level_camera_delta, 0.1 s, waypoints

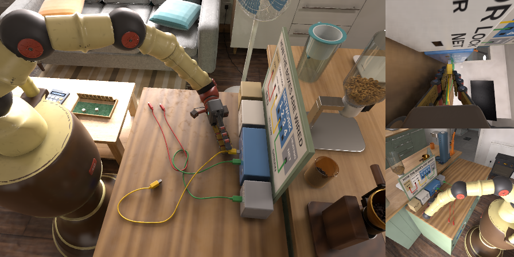R 112 727 442, 23 9 -97, 0 -100 -9, 13. Base. Camera 768, -1 81 58, 100 1 0

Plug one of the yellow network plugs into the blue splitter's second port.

R504500500500501500488 B500500500
